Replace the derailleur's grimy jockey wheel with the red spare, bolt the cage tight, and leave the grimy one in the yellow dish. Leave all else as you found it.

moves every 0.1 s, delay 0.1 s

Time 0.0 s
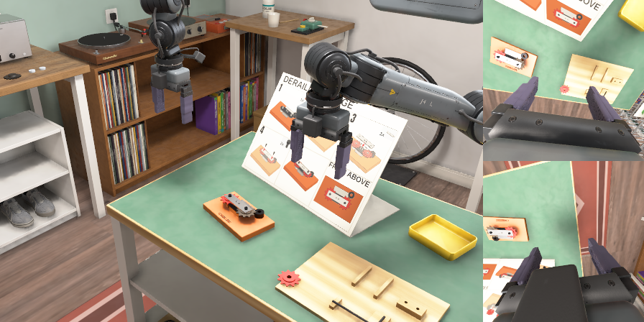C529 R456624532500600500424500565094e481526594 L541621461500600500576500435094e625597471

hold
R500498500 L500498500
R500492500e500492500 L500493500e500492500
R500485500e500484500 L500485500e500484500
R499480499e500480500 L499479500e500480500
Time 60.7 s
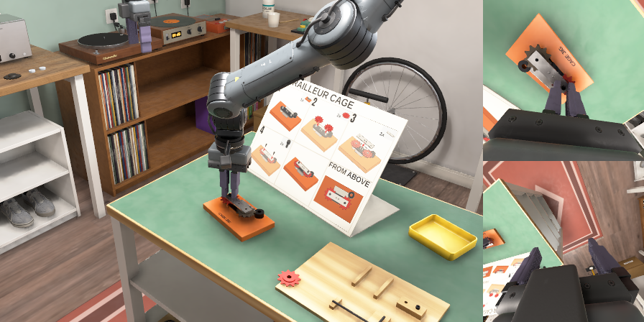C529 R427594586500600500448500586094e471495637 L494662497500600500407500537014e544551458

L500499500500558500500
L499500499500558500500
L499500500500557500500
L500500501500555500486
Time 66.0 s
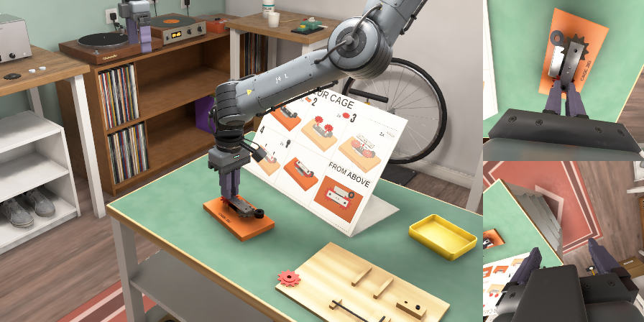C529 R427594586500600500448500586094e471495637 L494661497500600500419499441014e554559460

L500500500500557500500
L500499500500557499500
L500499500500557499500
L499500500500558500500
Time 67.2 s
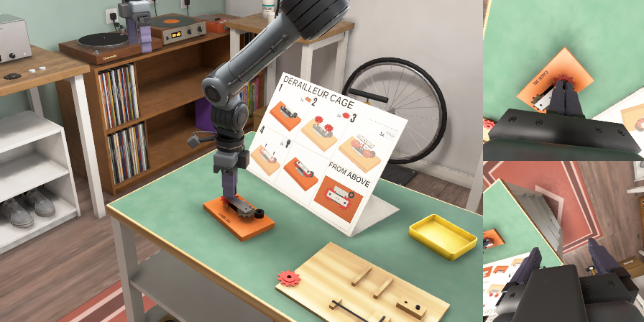C529 R427594586500600500448500586094e471495637 L494661497500600500536500593006e532539460

L500500500500477500500
L500500501500457500500
L500500501500446500500
L500500501501443500500
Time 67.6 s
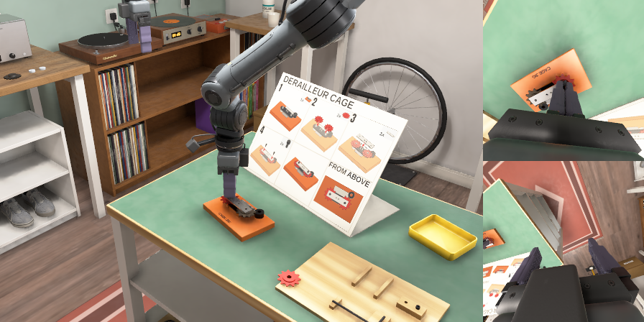C529 R427594586500600500448500586094e471496637 L494661497500600500484500599006e537544458

L500500501501443500500
L500500501500442500500
L500500501500442500500
L500500501501442500500
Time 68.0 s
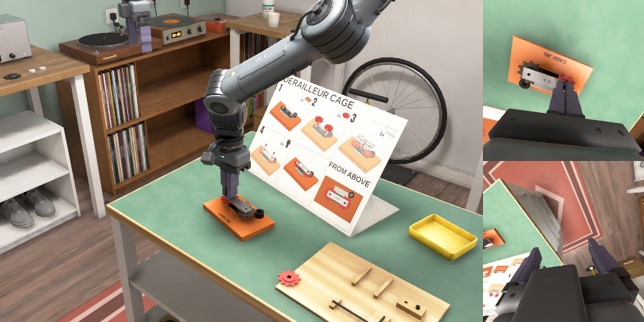C529 R427594586500600500448500586094e471496637 L494661497500600500419500559006e542549458

L500500501501443500500
L500500501500443500500
L500500501500442500500
L500500501501443500500
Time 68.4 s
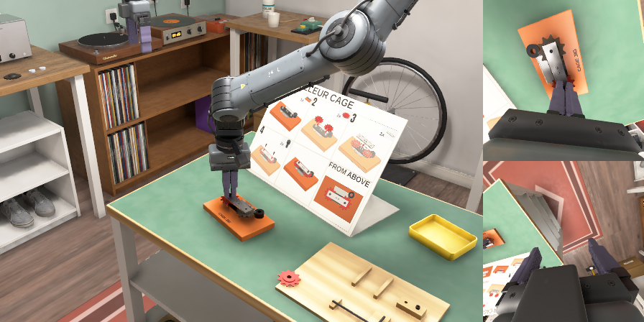C529 R427594586500600500448500586094e471496637 L494661497500600500403500474006e550556459

L500500501501443500500
L500500501500443500500
L500500501500442500500
L500500501501442500500
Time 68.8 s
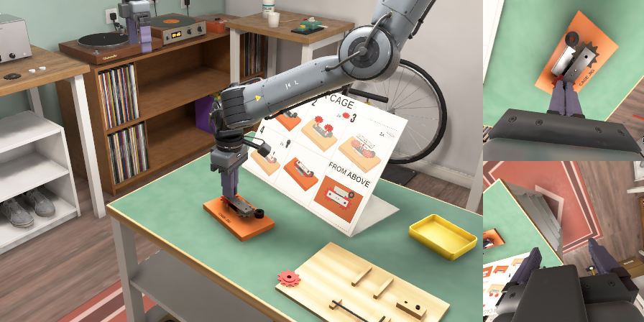C529 R427594586500600500448500586094e471495637 L494661497500600500460500409006e560562463

L500500501500443500500e519509515
L500500501500443500500
L500500501500442500500
L500500501500442500500
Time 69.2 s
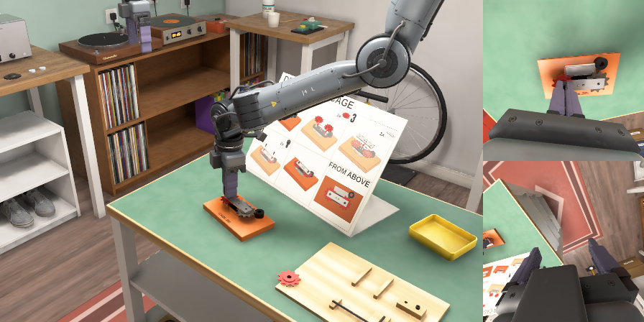C529 R427594586500600500448500586094e471495637 L494661497500600500546500411006e569566469

L500500501501442500500
L500500501500442501500e508502516
L499500501499443500500
L500499500499443500500e503500517
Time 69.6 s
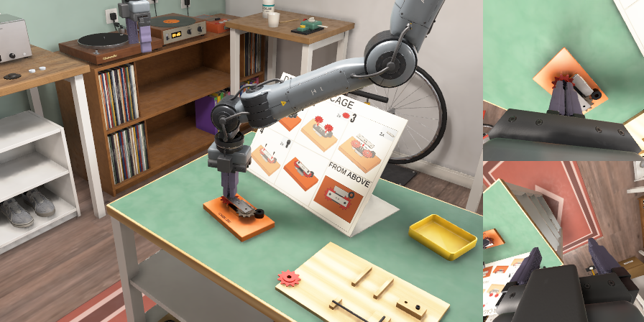C529 R427594586500600500448500586094e471495637 L494661497500600500598500481006e574568478

L500499501499444500500e503500511
L500498500500453500500e502500504
L500498500500465500500e501500501
L500499501500481500500
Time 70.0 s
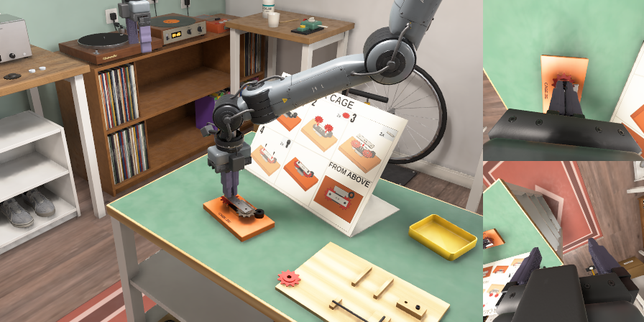C529 R427594586500600500448500586094e471495637 L494661497500600501583499555006e575568483

L500500501500494500500
hold
hold
R506504493500496500460 L500498500
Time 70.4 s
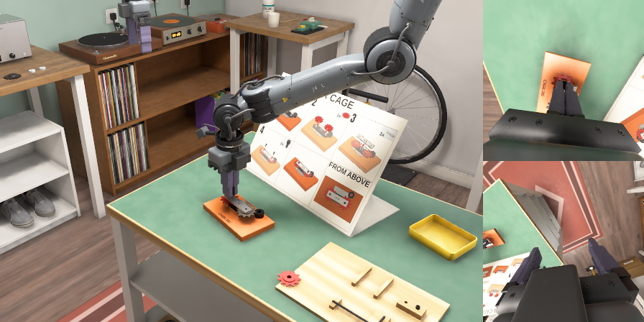C529 R427594586500600500448500586094e471495637 L494661497500600500577500564006e575568483

R512508484500492500460 L500495500
R521514471500486500460 L503490498500502500500
R528518462500481500500 L506486494500507500500
R533521456500479500500 L517487483500518500500
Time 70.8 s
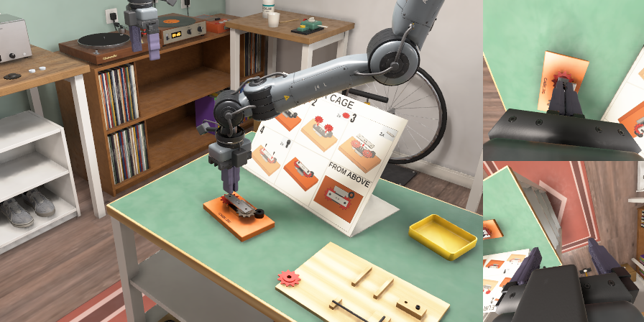C529 R436599574500600500432500573087e467499632 L495656496500600500580500560006e579569482

R533522455500478500460 L529490472500529500500
R534524455500478500469e484517470 L539493464500538500500
R533524455500478500500 L543495459500543500500
R532524456500478500500 L545497457500545500500e543498476
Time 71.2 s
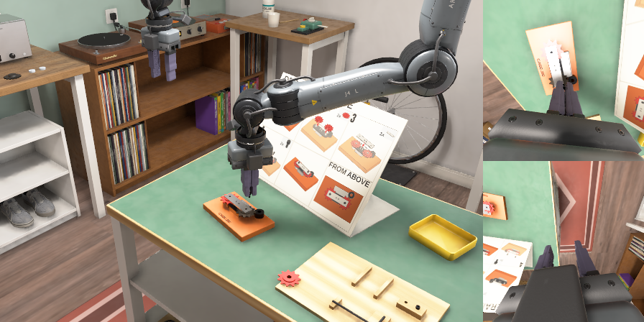C529 R449609557500600501413499550042e462505623 L508653484500600500598500519006e592571474

R533525457499479500500 L545498458500545500500e539495477
R532526457499479500500 L545499458500546500500
R531526458500479500500 L545501458500546499500
R531527457500479500500 L544502457500545499500
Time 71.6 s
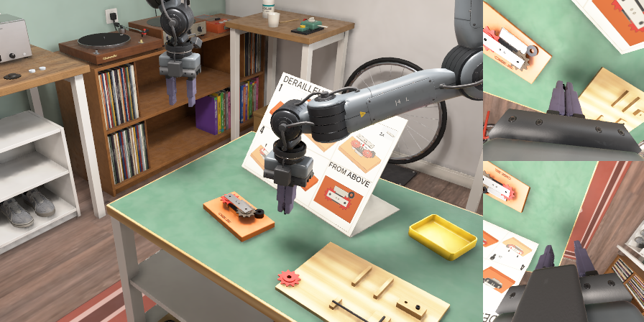C529 R464620537500600500402500518042e457515605 L528652465499600500587501450006e610570464

R531528457500479500500e501522451 L544503458500545500500e526484459
R531528459500479500500e504520450 L545504458500545500500e525477449
R530527460500480500500 L544505458500544499500e523472447
R528527462500482500500 L542506461501542499500
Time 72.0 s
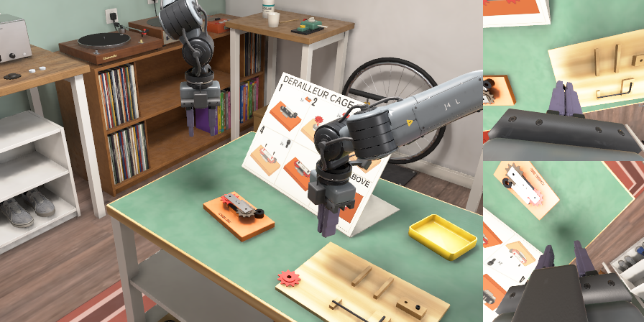C529 R477633518500600500401500486042e458526583 L548653446499600499534500406006e623562446

R526526464499483500500 L541507462501541500500
R525526467500483500500 L538507464500539500500
R525526467500483500500 L536508467500536500500
R524524468499484500500 L534508468500534500500
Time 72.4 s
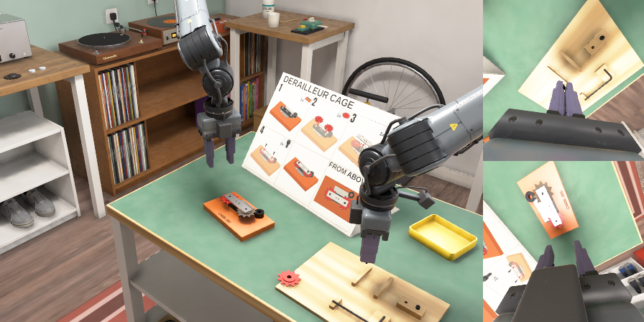C529 R491646501500600500410501456042e468536559 L568657428500600500466500406006e632545424

R522522470499485500500e523509463 L532507470500533500500
R516517478500489500500 L524506477500525500500
R510511485500493501500 L515504485500516500500
R504506494 L506502495500508501500
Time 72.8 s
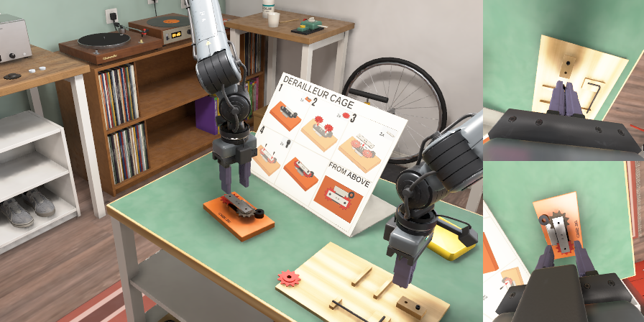C529 R498654491500600500418500442042e475539548 L579659418500600500435500424006e634538418

L502500499
R500500501
hold
hold
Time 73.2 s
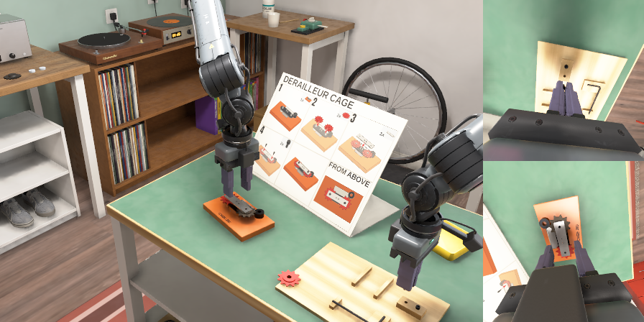C529 R499654490500600500419500441042e477540545 L580660417499600500432500427006e635536417

hold
L501506498500495499500
L503512497500491499500
L503513498500490500500
L504512498500491500500
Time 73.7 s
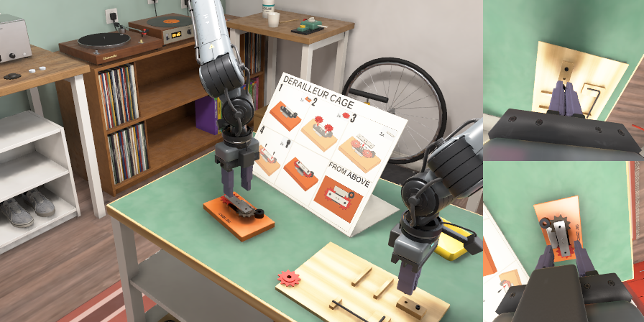C529 R499654490500600500419500441042e477540546 L580662416500600500437500422006e634539419

L502509498500496500500
L500505499500503500500
L500502500500509500500
L500503500500513500500
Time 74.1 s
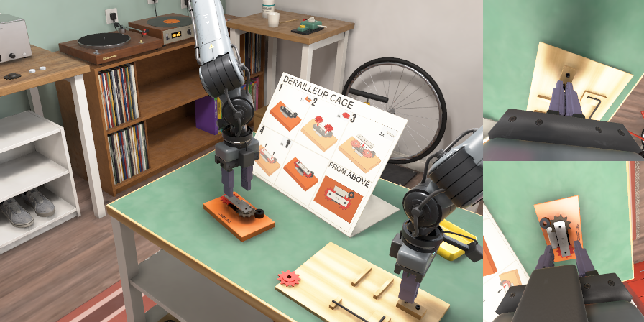C529 R499654490500600500419500441042e477540546 L581666416500600500441501419006e633541420

L501502501500509500500
hold
hold
L501500500500500500500
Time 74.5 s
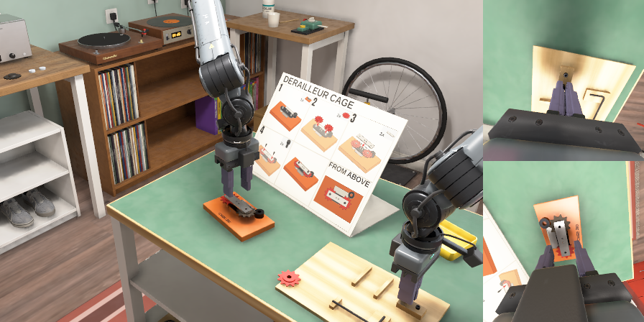C529 R499654490500600500419500441042e477540546 L581667416500600500432500427006e632541420

hold
L501501501
L500503501
L500506500
hold
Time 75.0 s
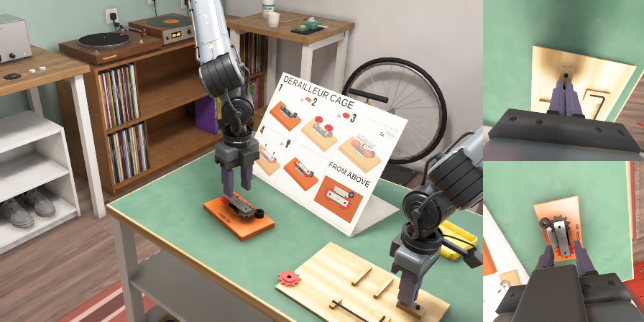C529 R499654490500600500419500441042e477540546 L581668416500600500432500427006e632541420

L500501500
hold
hold
L500500500500500500510
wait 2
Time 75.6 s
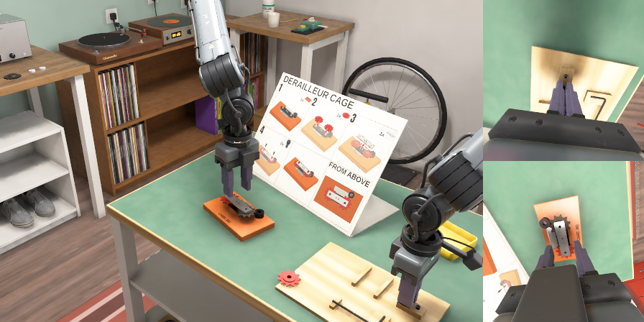C529 R499654490500600500419500441042e477540546 L581668416500600500432500427006e632542420

hold
hold
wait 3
R500504500500499500492 L500495500
R500509500 L500489500
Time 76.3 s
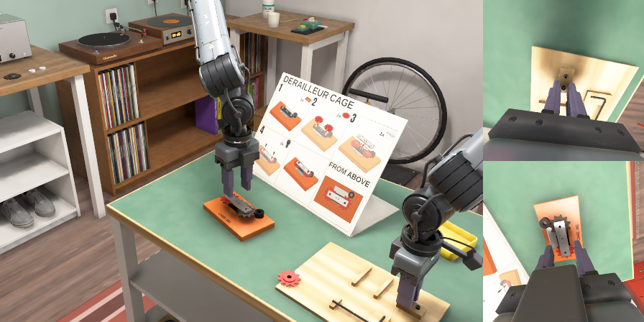C529 R499655490500600500419500441042e477540546 L581668416500600500432500427016e632542420

R501514500 L500487499
R501517500 L501489500
R501515500 L501494501
R501511500
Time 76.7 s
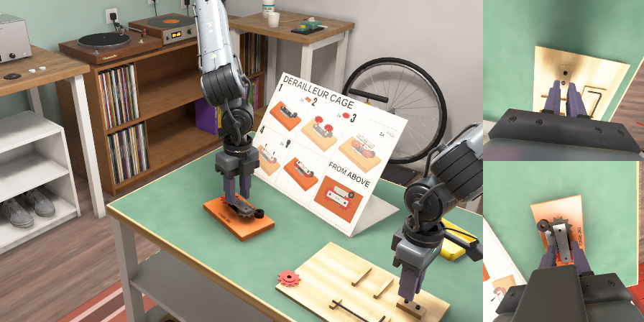C529 R499661490500600500420500440034e480542544 L581663415500600500432500427016e634538418

R500507500 L499500500
R500504499
hold
hold
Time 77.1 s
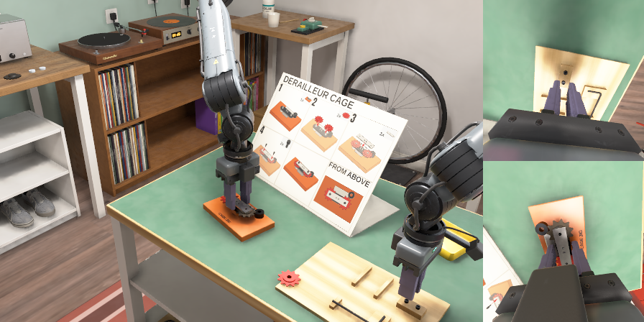C529 R499664490500600500420500440034e483544543 L581663415500600500432500427016e634538418

R499500501500500500466
hold
hold
hold
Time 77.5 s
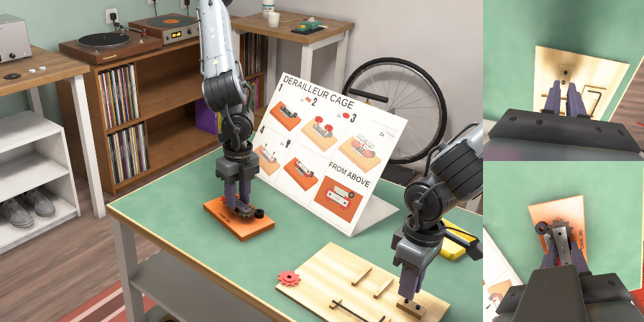C529 R499664490500600500420500440023e483544544 L581663416500600500432500427016e634538418

hold
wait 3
R500499500 L494498506500501500540
R500497500 L485494513500501500540
R500492500 L474490523500501500540
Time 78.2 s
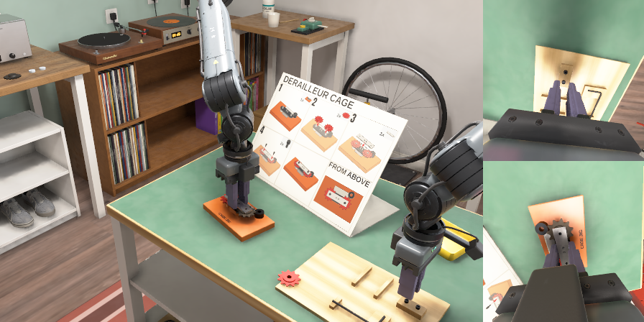C529 R499664490500600500420500440021e483544544 L580663416500600500431500427016e634538418

R499488502 L465487530500502500540
R493484510 L460487535500503500540
R486481521 L459487537500503500531
R479481534e469484532 L458489538500503500500
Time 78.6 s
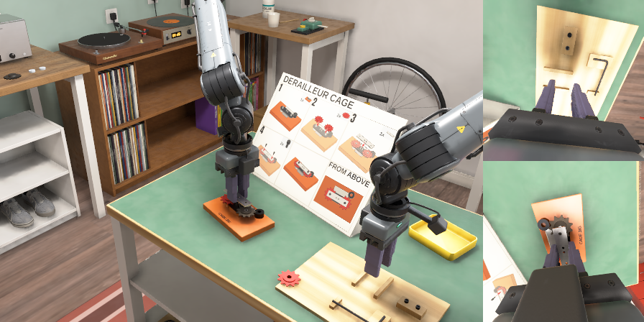C529 R498659492500600500420500440021e478542547 L566657429500600500429500429040e629544421

R474483543e468481539 L458491537500503500500
R471486548e472482545 L458493537500503500500
R471490549e478483546 L458495537500503500500
R471495549e483484545 L457497538500503499500
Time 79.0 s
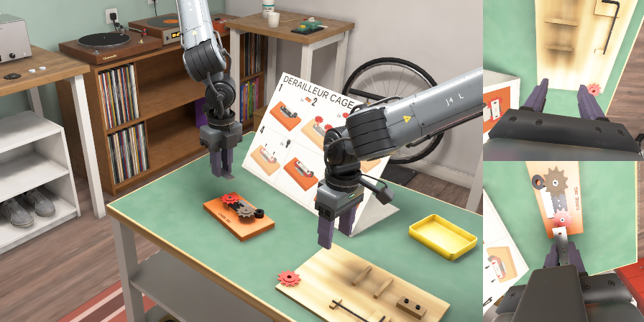C529 R487651510499600500420499440021e465534564 L547653445500600500426499433057e617554428

R471498548e487485543 L457499538500503499500
R473502546e492487538 L457500537500503500500
R476504540e496490533 L460502536500503500500
R482504529e498493523 L462504534500502500500
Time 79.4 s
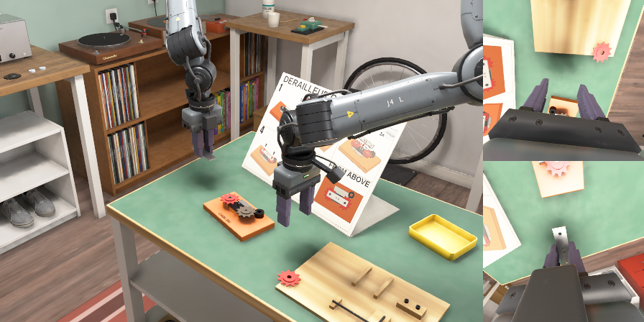C529 R473650533500600500420500440021e459527586 L526652464500600500423500437057e595564441

R489503519 L464505533500502500500
R495502508 L466506529500502500500
R499501502 L469506526500502501500
R500500500 L477504520500502501500
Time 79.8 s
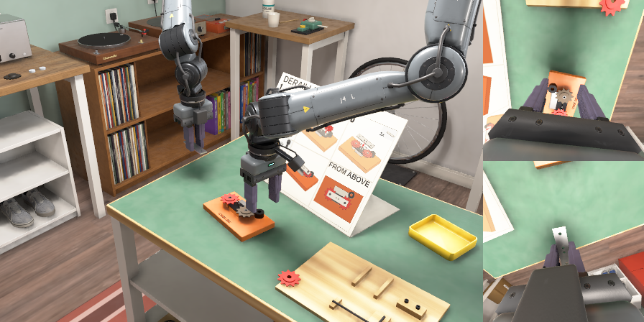C529 R468651540500600500420500440021e458526590 L512655477501600500421500439057e583566448

L486502513
L493501506
hold
L500500500
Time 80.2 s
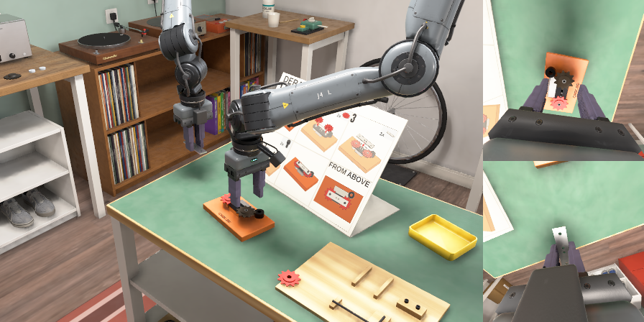C529 R468651540500600500420500440021e458526590 L504656483500600500420500440057e575566453

hold
L500501500500501500500
L500504500500503500500
L500508500500505500500
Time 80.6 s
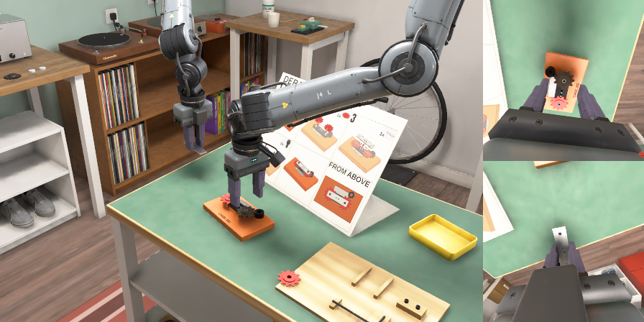C529 R468651540500600500420500440021e458526590 L504656483500600500419500441057e575565453

L500513500501507500500
L500517500500509500500
L499515500500507500500
L500511500500503500500
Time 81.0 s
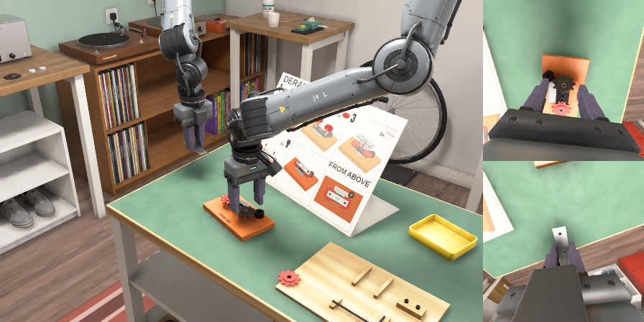C529 R469651540500600500420500440021e458526590 L504662483500600500413500450057e572564452

L500506499500501500500
L500503499
L500502500
hold
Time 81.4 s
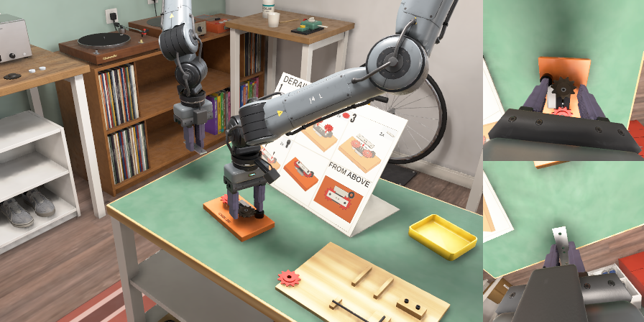C529 R468651540500600500420500440021e458526590 L504665483500600500412500453057e570564452

hold
L500499500500500500460
L500500500500500500460
L500500500500500500460
hold
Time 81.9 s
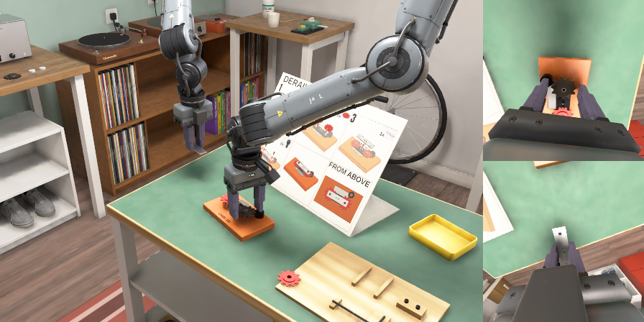C529 R468651540500600500420500440021e459526590 L504665483500600500412500453057e570564453

L500500500500500500460
L501500500500500500490
L500500500500500500490
L500500500500500500490
hold
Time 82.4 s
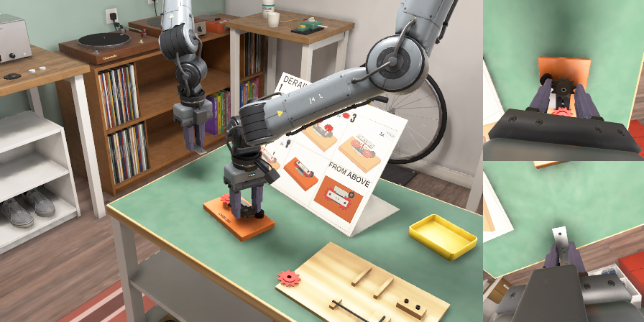C529 R468651540500600500420500440021e458526590 L504665483500600500412500453045e570564452

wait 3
L500499500
L500497500
L501492500
L502488499
L508485496
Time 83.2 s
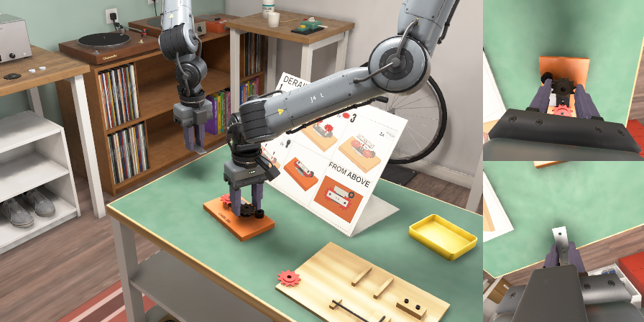C529 R468651540500600500420500440021e458526590 L504663483500600500412500453045e571564452

L517483491500499500500
L533486483
L545491477500498500500
L552494474500497500500
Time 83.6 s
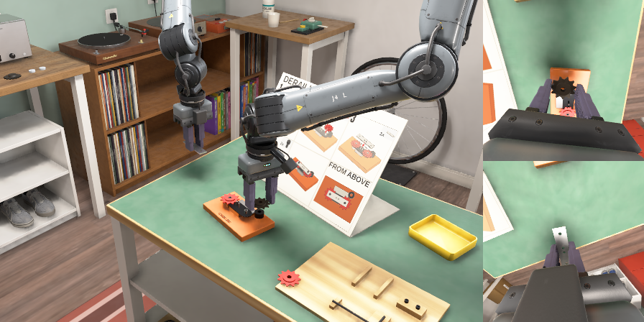C529 R468651540500600500420500440021e458526590 L518656476500600500413500451045e587565444

L554495473
L555497474500498499500
L555499476500498499500
L555500480500498500500
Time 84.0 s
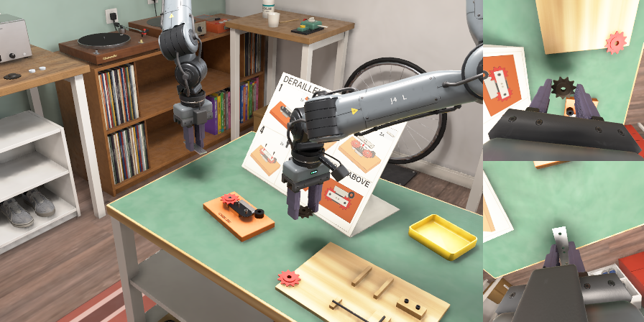C529 R469651540500600500420500440021e458526590 L539654466500600500414500448045e604561435

L556500482500498500500
L557501488501498500500
L557503494501498500500
L558504498500498500500
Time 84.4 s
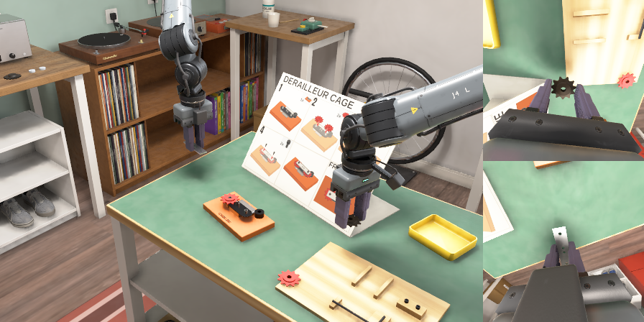C529 R469651540500600500420500440021e458526590 L567654459500600500416501445045e627547423

L558504500500498500500
L554504504500498500500
L550505509500498501500
L548506513
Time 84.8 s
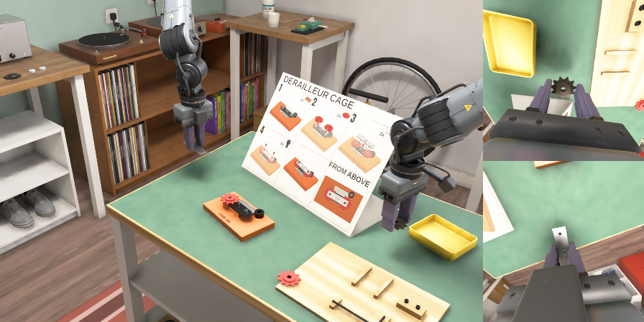C529 R468651540500600500420500440021e458526590 L591656461500600500418500443045e638536420

L547507514500499500500
L545506514500498500500
L542505514
L532504511499499500500
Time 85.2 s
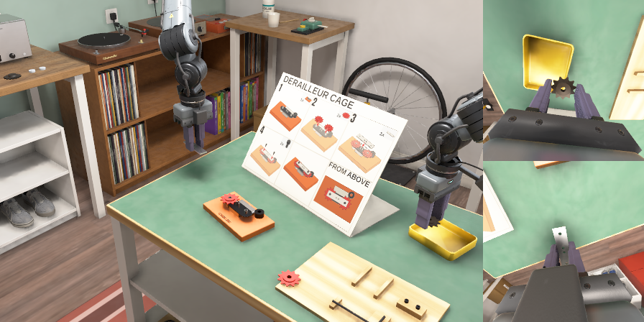C529 R468651540500600500420500440021e458526590 L609659467500600501419500441045e643533421

L520503507
L509502503
L503501501
hold
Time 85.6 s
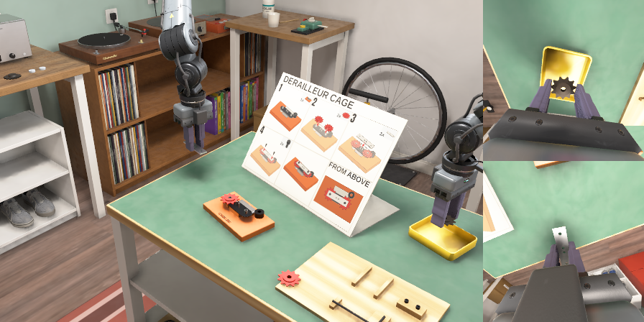C529 R469651540500600500420500440021e458526590 L617660469500600500419500441045e646533423

hold
L501505499
L501512499
L502520499e494512506
L502524498
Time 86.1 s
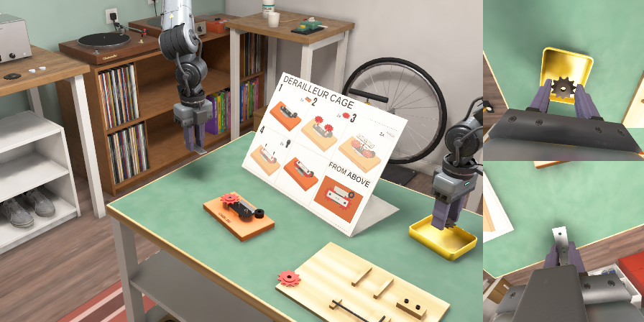C529 R469651540500600500420500440021e459526590 L618664469500600500420500441045e645536425

L501521498
L501516500
L500510500
L499505500
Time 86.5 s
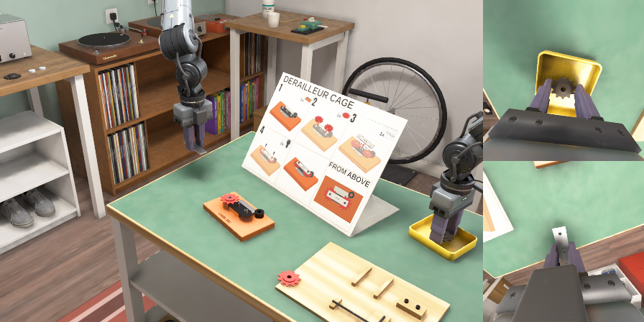C529 R469651540500600500420500440021e459526590 L619672469500600500420500441045e644540428

hold
hold
hold
L500500500500500500510
hold
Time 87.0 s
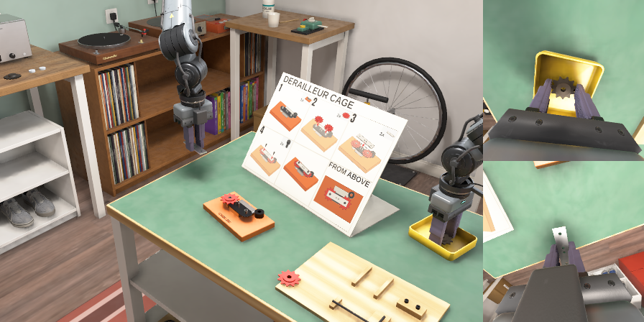C529 R469651540500600500420500440021e459526590 L618673469500600500420500441045e643541429

hold
hold
hold
hold
L500496500
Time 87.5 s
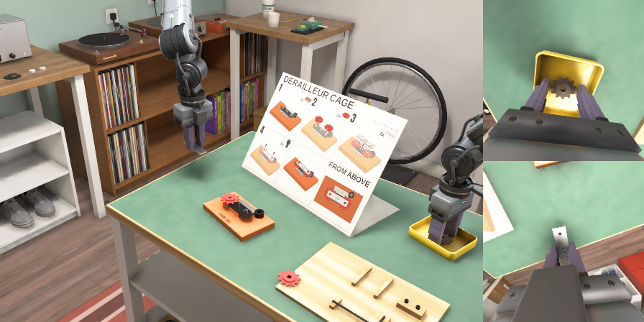C529 R468651540500600500420500440021e458526590 L618673469500600500420500441055e643541429

L500490500
L501484499
L499479500
L493477498
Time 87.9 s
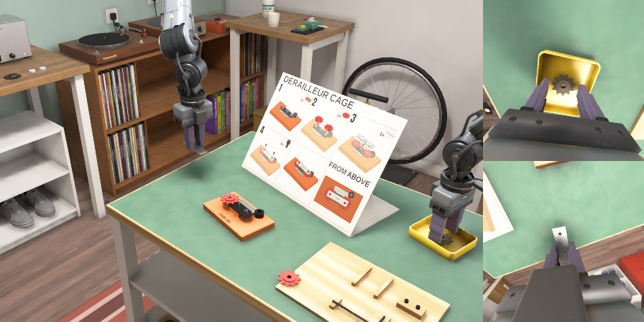C529 R468651540500600500420500440021e459526590 L618669469500600500420500441055e644538427

L485479494
L471485489500499500500
L459490484
L451493482500498500500
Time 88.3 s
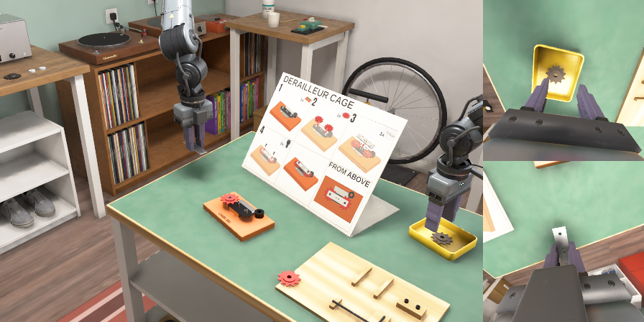C529 R469651540500600500420500440021e459526590 L611660466500600500420500440055e644533422

L448494480
L448496480501499500500
L447498480501499500500
L448499480500498500500
